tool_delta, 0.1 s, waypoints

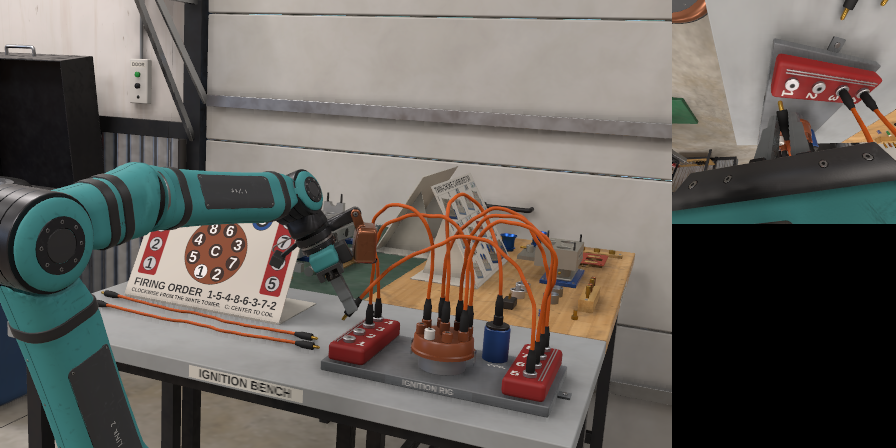R 46 407 1379, 49 87 2, -3 0 100, 14. Base. Camera 539, 1 18 98, 100 -5 0

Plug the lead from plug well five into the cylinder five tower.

R437493507488463484486 B500500500
